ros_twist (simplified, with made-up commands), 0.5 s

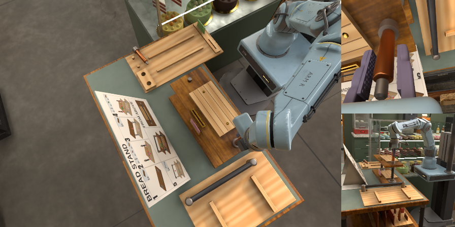R 573 346 246, 0 0 -100, 11 99 0, 29. Base. Camera 798 332 853, -11 -30 -95, -87 48 -5

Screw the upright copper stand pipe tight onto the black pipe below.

twist: {linear: {x: -0.008, y: -0.010, z: 0.001}, angular: {x: 0.00, y: 0.00, z: 0.81}}
gripper: {position: 0.000}
cmd_vel: {linear: {x: 0.000, y: 0.000}, angular: {z: 0.000}}
